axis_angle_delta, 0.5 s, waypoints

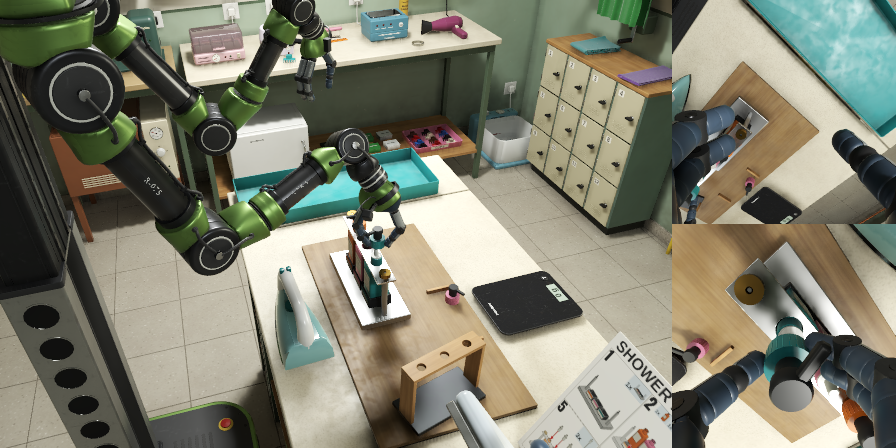R 588 -92 218, 0 0 -100, -82 57 0, 32, tips 0 -20 146, 12 23 147, -12 34 146. L 556 278 433, 0 0 -100, 79 62 0, 69, tips 0 44 146, 12 -43 147, -12 -43 147. Base. Camera 236 -1040 1006, 21 78 -59, 96 -28 -3

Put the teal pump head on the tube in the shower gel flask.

right position: -0.3 0.5 -0.8; rotation: -0.01 -0.10 0.99 4.0; gripper: 1.7; thumb: 0.0 0.4 -0.1; index: 0.0 -0.6 -0.1; middle: 0.0 0.0 0.0
left position: 0.0 0.0 0.0; rotation: 0.99 -0.17 0.02 0.1; gripper: 7.0; thumb: 0.0 0.0 0.0; index: 0.0 0.0 0.0; middle: 0.0 0.0 0.0
base: 0.0 0.0 0.0
